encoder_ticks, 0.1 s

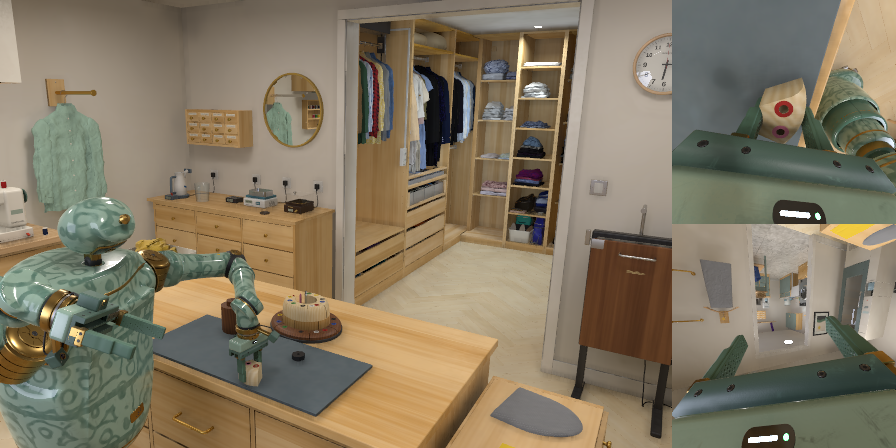R joints 53 140 -21 144 81 -22 58, 401 -354 1296, 96 6 -29, -12 97 -21, 110. L joints 76 66 -85 132 -140 102 8, 355 262 893, 1 1 -100, -46 -89 -1, 49. Torso joints 313. Base. Camera 829 -1056 1671, -16 96 -23, 99 17 1
2650,3646,1809,3681,2970,1801,2708,110,2915,2794,1076,3552,460,3212,2142,49,313,0,0,2048

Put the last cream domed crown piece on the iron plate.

2650,3646,1809,3681,2970,1801,2707,110,2924,2798,1082,3557,469,3222,2141,38,313,0,0,2048
